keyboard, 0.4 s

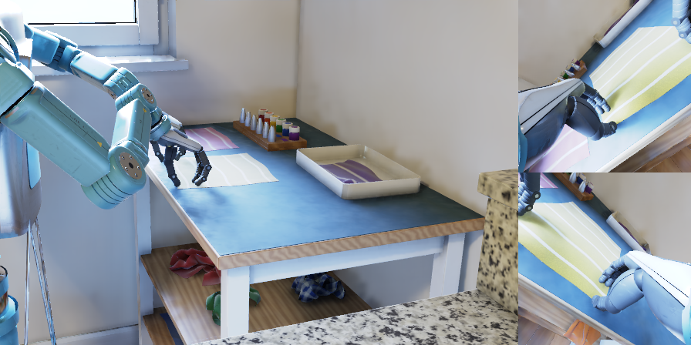R -159 493 1457, 4 100 2, 95 -4 31, 29, tips 15 25 123, 21 68 124, 4 71 124. L -223 493 1648, 4 100 1, -93 4 -37, 25, tips 15 -28 123, 20 -64 123, 4 -71 124. Base. Camera 508, 1 31 95, 100 -2 0

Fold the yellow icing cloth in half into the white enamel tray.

R> z8 thumb -2 -23 5 index 0 13 3 middle 0 5 2 L> s1 z16 thumb -3 28 8 index 1 -16 5 middle 0 -5 2
